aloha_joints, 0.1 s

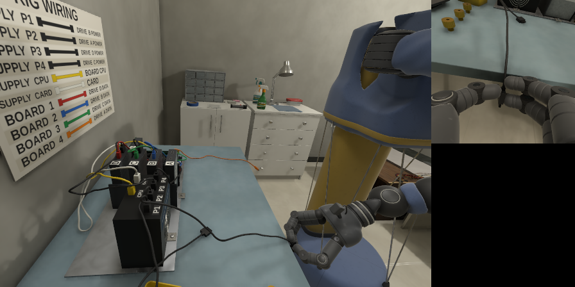R joints 91 -20 143 128 -17 -21 15, 439 -638 781, 1 -81 -58, -99 -8 10, 3, tips 0 -14 159, 15 11 160, -15 11 160. Torso joints 686. Base. Camera 787 -902 1231, -91 9 -41, 7 100 7
[1.580, -0.348, 2.502, 2.237, -0.295, -0.366, 0.261, 0.02, 0.000, -0.014, 0.159, 0.015, 0.011, 0.160, -0.015, 0.011, 0.160, 0.686, 0.000, 0.000, 0.000]

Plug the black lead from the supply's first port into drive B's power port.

[1.580, -0.348, 2.502, 2.237, -0.295, -0.366, 0.261, 0.02, 0.000, -0.017, 0.158, 0.015, 0.006, 0.160, -0.015, 0.012, 0.160, 0.686, 0.000, 0.000, 0.000]
